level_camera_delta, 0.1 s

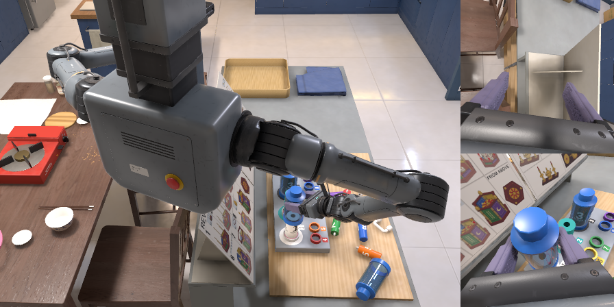R 200 1067 990, -59 49 64, 74 0 67, 67. L -190 916 1468, 42 83 38, 91 -36 -21, 94. Base. Camera 1304, -2 65 76, 100 2 0

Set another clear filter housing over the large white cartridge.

R499537499500500500494 L500500500 B500500500
